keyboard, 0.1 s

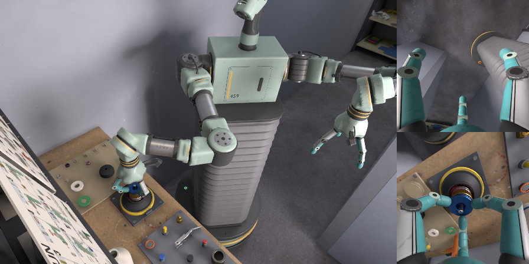R -180 847 576, 0 100 0, -19 0 -98, 40, tips 0 -32 134, 22 13 132, -22 13 132. L 494 668 637, 0 100 0, -99 0 -13, 142, tips 0 82 147, 71 -41 147, -71 -41 147. Base. Camera 929, 4 69 72, 100 -5 0

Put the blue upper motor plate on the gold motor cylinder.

R> x15 thumb 0 -2 1 index 4 1 1 middle -4 2 1
